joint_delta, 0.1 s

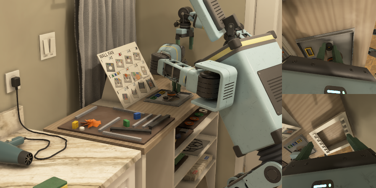R joints 148 26 -102 43 -74 105 -163, 658 -314 214, 0 0 -100, 0 -100 0, 110. L joints 129 -6 -92 65 96 -90 -26, 533 -95 36, 0 0 -100, -99 13 0, 22. Torso joints 304. Base. Camera -960 1743 706, 66 -69 -28, -72 -69 0

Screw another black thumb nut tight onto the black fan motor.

R501498500497500501499500 L498504501507495505224478 T499
